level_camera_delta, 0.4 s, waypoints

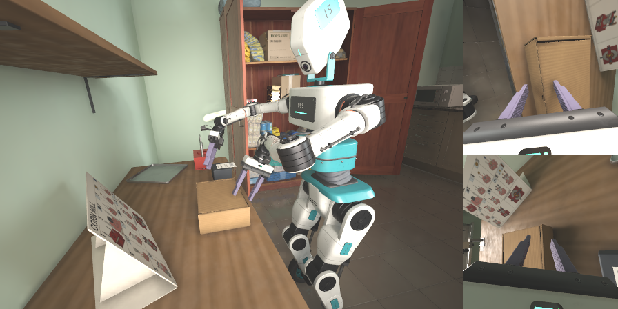R -144 361 994, -29 75 -60, 4 63 77, 54. L 22 440 809, -47 88 -9, -86 -48 -17, 67. Base. Camera 1296, -2 30 95, 100 6 0

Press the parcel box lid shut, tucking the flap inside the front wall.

R552519596470511490487 L484462495500500499484 B500500500
